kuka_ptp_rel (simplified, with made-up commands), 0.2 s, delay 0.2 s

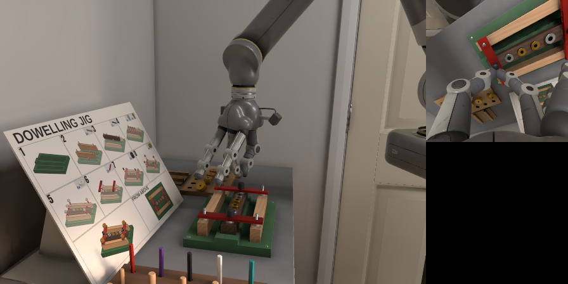R joints 9 23 -13 118 -4 47 -75, 499 -157 973, 0 0 -100, 80 59 0, 0, tips 0 -12 176, 30 120 161, 0 6 179, -30 118 163. Torso joints 797. Base. Camera 743 673 1243, -20 -95 -23, -98 20 2

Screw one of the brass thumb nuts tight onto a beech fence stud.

PTP_REL {A1 0.85, A2 0.30, A3 -0.02, A4 -0.52, A5 0.02, A6 0.28, A7 -0.97}
GRIP(0.6)
SET_thumb({thumb_x 0.0, thumb_y -7.2, thumb_z 1.4})
SET_index({index_x 0.0, index_y 1.6, index_z -1.1})
SET_middle({middle_x 0.0, middle_y 8.5, middle_z 2.7})
SET_ring({ring_x 0.0, ring_y 2.4, ring_z -2.9})
